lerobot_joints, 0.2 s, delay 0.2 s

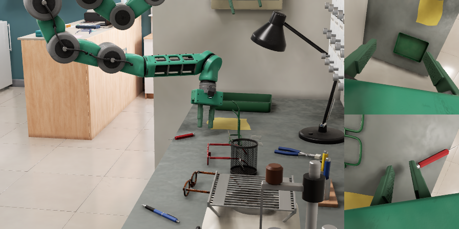R joints -28 21 40 29 25 -123 128, 519 -40 32, -1 -35 -94, -85 -49 19, 32. L joints 20 55 57 10 146 142 -155, 639 376 442, 27 -27 -92, -96 -4 -27, 104. Torso joints 399. Camera 741 -1937 608, -17 95 -27, 98 18 -1
{"right_j1.pos": -28.2, "right_j2.pos": 20.7, "right_j3.pos": 39.8, "right_j4.pos": 28.5, "right_j5.pos": 24.9, "right_j6.pos": -122.9, "right_j7.pos": 128.1, "right_grip.pos": 31, "left_j1.pos": 19.7, "left_j2.pos": 54.7, "left_j3.pos": 56.8, "left_j4.pos": 9.9, "left_j5.pos": 146.0, "left_j6.pos": 142.2, "left_j7.pos": -155.4, "left_grip.pos": 100, "t1.pos": 398.7}

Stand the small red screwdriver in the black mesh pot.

{"right_j1.pos": -27.1, "right_j2.pos": 17.6, "right_j3.pos": 42.6, "right_j4.pos": 31.0, "right_j5.pos": 29.9, "right_j6.pos": -126.2, "right_j7.pos": 111.3, "right_grip.pos": 31, "left_j1.pos": 19.7, "left_j2.pos": 54.7, "left_j3.pos": 56.8, "left_j4.pos": 9.9, "left_j5.pos": 146.0, "left_j6.pos": 142.2, "left_j7.pos": -155.4, "left_grip.pos": 100, "t1.pos": 398.6}
